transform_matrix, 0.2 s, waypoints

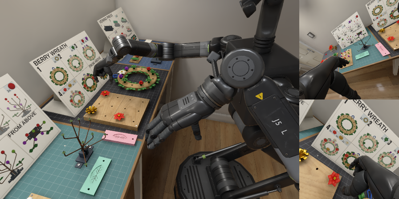R 676 -204 95, 0 0 -100, 96 -27 0, 39, tips 15 10 125, 15 83 126, 6 44 74, -10 40 66, -21 39 59. L 402 338 271, 0 0 -100, -100 0 0, 96, tips 15 12 123, 21 -106 124, 4 -106 125, -13 -107 122, -28 -104 102. Base. Camera 480 663 633, -4 -80 -61, -100 4 2
right matrix: 0.274 0.962 -0.001 0.676 0.962 -0.274 0.003 -0.204 0.002 -0.002 -1.000 0.095; gripper: 0.039; thumb: 0.015 0.010 0.125; index: 0.015 0.083 0.126; middle: 0.006 0.044 0.074; ring: -0.010 0.040 0.066; little: -0.021 0.039 0.059
left matrix: 0.000 -1.000 -0.002 0.402 -1.000 0.000 0.000 0.338 0.000 0.002 -1.000 0.271; gripper: 0.096; thumb: 0.015 0.012 0.123; index: 0.021 -0.106 0.124; middle: 0.004 -0.106 0.125; ring: -0.013 -0.107 0.122; little: -0.028 -0.104 0.102
base: 0.000 0.000 0.000

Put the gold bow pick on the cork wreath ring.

right matrix: 0.264 0.965 0.001 0.688 0.965 -0.264 -0.001 -0.149 -0.001 0.001 -1.000 0.095; index: 0.015 0.084 0.126; little: -0.021 0.040 0.059
left matrix: 0.000 -1.000 -0.002 0.402 -1.000 0.000 0.001 0.338 -0.001 0.002 -1.000 0.271
